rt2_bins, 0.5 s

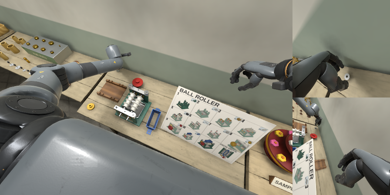R 522 -215 1149, 1 -1 -100, 78 62 0, 21, tips 17 28 123, 25 66 125, 6 65 125, -13 40 67. L 646 459 892, 0 0 -100, -73 -68 0, 41, tips 17 -19 123, 26 -76 125, 6 -76 125, -13 -40 66. Base. Head 22 60. Camera 112 25 1547, 46 18 -87, 37 -93 0

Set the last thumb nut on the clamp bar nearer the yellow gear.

0 128 128 128 128 128 128 198 128 128 128 128 128 128 128 128 128 128 128 128 138 146 106 129 127 151 143 128 130 128 128 128 128 128 128 128 128 128 128 128 128 128 128 128
